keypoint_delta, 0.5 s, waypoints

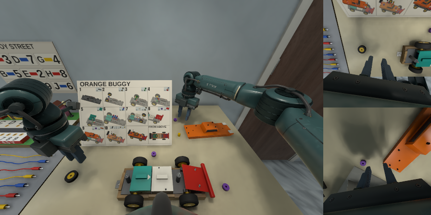R 118 379 456, -10 99 -12, 77 0 -64, 35. L -259 311 182, 0 100 0, 98 0 -22, 25. Base. Head 0 35. Camera 440, 0 57 82, 100 0 0

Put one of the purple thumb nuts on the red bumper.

R470504532501501508494501501 L500500500500500500500501500 B500500500 E501500
